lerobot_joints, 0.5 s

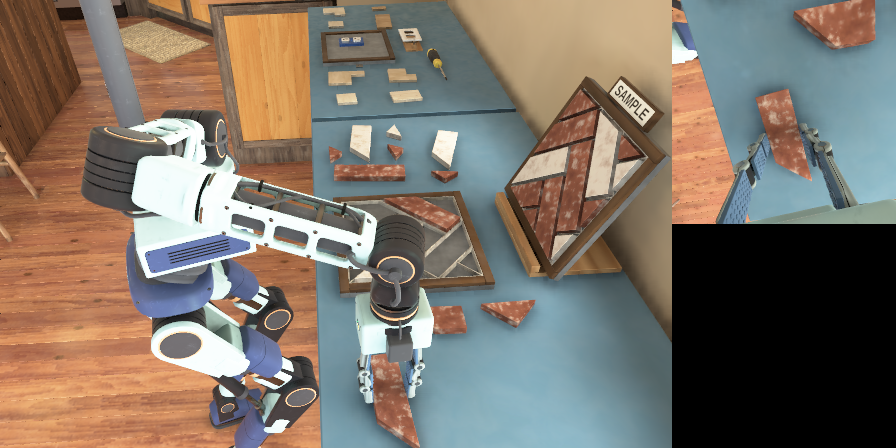R joints -67 -64 -105 92 -64 75 -106, 219 -501 891, 0 0 -100, 98 -21 0, 51. Torso joints 321. Base. Camera 2 -933 1609, 24 74 -63, 94 -33 -3
{"j1.pos": -66.7, "j2.pos": -64.0, "j3.pos": -105.2, "j4.pos": 92.3, "j5.pos": -63.5, "j6.pos": 75.4, "j7.pos": -105.8, "grip.pos": 37, "t1.pos": 320.7, "forward.pos": 0.0, "left.pos": 0.0, "turn_left.pos": 0.0}

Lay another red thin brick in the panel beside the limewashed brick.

{"j1.pos": -66.1, "j2.pos": -61.6, "j3.pos": -103.2, "j4.pos": 92.9, "j5.pos": -61.3, "j6.pos": 77.1, "j7.pos": -104.7, "grip.pos": 29, "t1.pos": 320.8, "forward.pos": 0.0, "left.pos": 0.0, "turn_left.pos": 0.0}
